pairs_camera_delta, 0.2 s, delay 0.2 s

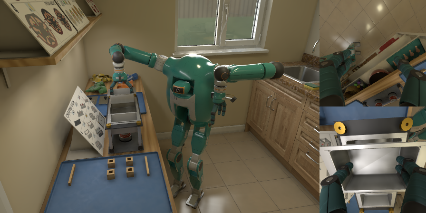R -242 -78 1448, 1 90 43, 99 -8 14, 101, tips 0 -56 147, 12 61 146, -12 62 147. L 300 56 1194, 1 90 43, -57 36 -74, 100, tips 0 59 145, 12 -58 147, -12 -58 147. Base. Camera 775, -1 -90 -43

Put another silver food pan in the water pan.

R: position x=+1 y=+2 z=+2 rotation rx=-0.1 ry=-0.1 rz=-0.1 grip=+25 thumb thumb_x=+0 thumb_y=-13 thumb_z=-3 index index_x=+0 index_y=+11 index_z=-3 middle middle_x=+0 middle_y=+11 middle_z=-4 | L: position x=+0 y=+0 z=+0 grip=+1 thumb thumb_x=+0 thumb_y=+0 thumb_z=+0 index index_x=+0 index_y=+0 index_z=+0 middle middle_x=+0 middle_y=+0 middle_z=+0 | base forward=+0 left=+0 turn_left=+0.0
